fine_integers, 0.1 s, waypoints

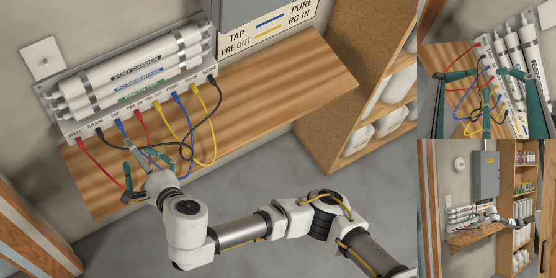R 758 115 954, 86 4 -51, 34 -79 51, 54, tips 0 -33 200, 28 17 200, -29 17 200. Base. Camera 234 211 2092, 37 -21 -90, -49 -87 0
75797,11472,95382,23642,8343,13743,5353,0,-3322,19952,2834,1699,19996,-2878,1661,19979,0,0,0

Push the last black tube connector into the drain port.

74210,10446,96632,24755,8258,13605,5346,0,-3304,19947,2844,1717,19990,-2936,1636,19972,-2,-5,-3
